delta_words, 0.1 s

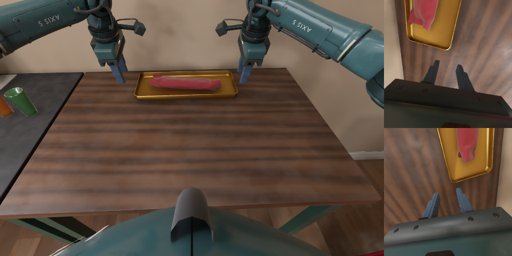R 158 313 510, 0 99 17, -1 -17 99, 40. L -218 311 507, -2 98 17, 3 17 -98, 40. Base. Head 0 48. Camera 435, 0 74 67, 100 0 0

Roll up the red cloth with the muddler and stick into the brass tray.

done
